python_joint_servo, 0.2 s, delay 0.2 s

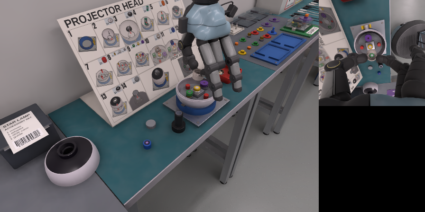R joints 89 64 79 110 -68 72 -144, 549 -375 124, -1 0 -100, -93 36 1, 21, tips 0 -23 158, 30 107 169, 0 21 161, -30 108 169. Torso joints 477. Camera 313 72 439, 49 -57 -66, -78 -62 -4
arm.servo_j([1.548, 1.113, 1.376, 1.916, -1.180, 1.257, -2.515])
arm.gripper.move(0.021)
arm.move_thumb(0.000, -0.023, 0.158)
arm.move_index(0.030, 0.107, 0.169)
arm.move_middle(0.000, 0.021, 0.161)
arm.move_ring(-0.030, 0.108, 0.169)
torso.move(0.477)

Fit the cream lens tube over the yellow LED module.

arm.servo_j([1.543, 1.120, 1.360, 1.912, -1.199, 1.246, -2.515])
arm.gripper.move(0.006)
arm.move_thumb(0.000, -0.009, 0.150)
arm.move_index(0.030, 0.104, 0.171)
arm.move_middle(0.000, 0.000, 0.148)
arm.move_ring(-0.030, 0.105, 0.172)
